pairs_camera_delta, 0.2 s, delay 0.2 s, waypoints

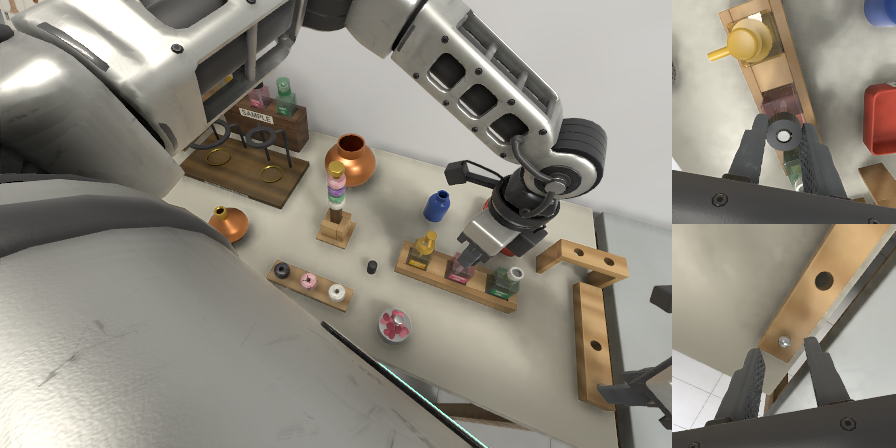R 397 225 381, 0 54 84, 92 -32 21, 35. L 223 49 448, 0 54 84, 81 -50 32, 27. Base. Head 37 57. Camera 503, 0 -54 -84

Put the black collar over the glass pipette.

R: rotation rx=-0.1 ry=-0.1 rz=+0.0 | L: position x=+0 y=+2 z=+3 rotation rx=+0.0 ry=+20.5 rz=+31.8 grip=-4 | base forward=+0 left=+0 turn_left=+0.0 | head pan=-0.8 tilt=+0.0
